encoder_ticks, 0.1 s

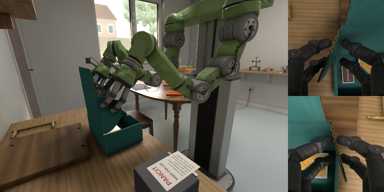R joints -5 14 37 83 39 -116 129, 677 -139 195, 63 7 -78, 10 -99 0, 6, tips 18 -13 143, 18 9 143, -18 13 144, -18 -9 143. L joints -13 20 25 92 34 -121 140, 666 97 194, 63 -1 -78, -2 -100 0, 15, tips 18 16 146, 18 -15 146, -18 -20 147, -18 14 145. Torso joints 659. Base. Camera 785 536 352, -50 -82 -28, -85 53 -4
1986,2208,2468,2993,2497,723,3512,6,18,-13,143,18,9,143,-18,13,144,-18,-9,143,1902,2274,2330,3096,2437,667,3636,15,18,16,146,18,-15,146,-18,-20,147,-18,14,145,659,0,0,2048

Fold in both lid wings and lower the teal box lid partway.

1944,2205,2474,2987,2415,719,3612,0,18,-6,141,18,0,139,-18,-2,138,-18,0,139,1861,2283,2332,3075,2362,655,3735,14,18,15,146,18,-12,145,-18,-13,145,-18,11,145,659,0,0,2048
